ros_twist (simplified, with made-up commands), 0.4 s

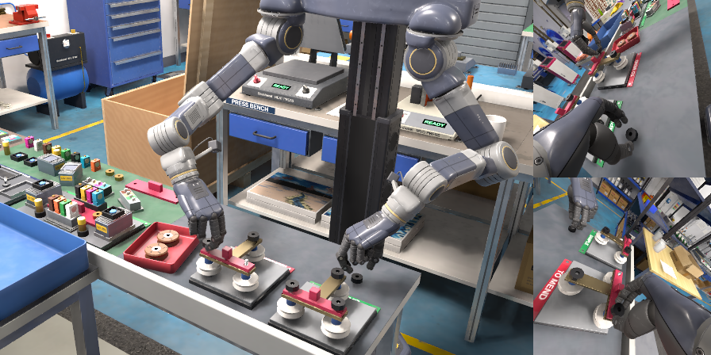R 612 -51 108, 0 0 -100, 27 96 0, 18, tips 15 29 124, 24 63 125, 6 61 125, -10 43 56, -22 42 51. L 419 221 45, 0 0 -100, -65 76 0, 33, tips 15 -23 124, 24 -71 126, 6 -71 125, -10 -40 66, -22 -39 59. Base. Camera 1419 593 746, -77 -48 -43, -54 84 3

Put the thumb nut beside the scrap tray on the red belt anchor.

right_twist: {linear: {x: -0.002, y: -0.002, z: -0.001}, angular: {x: 0.00, y: 0.00, z: -0.22}}
right_gripper: {position: 0.002}
right_thumb: {thumb_x: 0.001, thumb_y: 0.003, thumb_z: -0.001}
right_index: {index_x: 0.000, index_y: -0.003, index_z: 0.000}
right_middle: {middle_x: 0.000, middle_y: 0.000, middle_z: 0.000}
right_ring: {ring_x: 0.000, ring_y: 0.000, ring_z: 0.000}
right_little: {little_x: 0.000, little_y: 0.000, little_z: 0.000}
left_twist: {linear: {x: 0.002, y: 0.000, z: -0.009}, angular: {x: 0.00, y: 0.00, z: 0.00}}
left_gripper: {position: 0.033}
left_thumb: {thumb_x: 0.000, thumb_y: 0.000, thumb_z: 0.000}
left_index: {index_x: 0.000, index_y: 0.000, index_z: 0.000}
left_middle: {middle_x: 0.000, middle_y: 0.000, middle_z: 0.000}
left_ring: {ring_x: 0.000, ring_y: 0.000, ring_z: 0.000}
left_little: {little_x: 0.000, little_y: 0.000, little_z: 0.000}
cmd_vel: {linear: {x: 0.000, y: 0.000}, angular: {z: 0.000}}
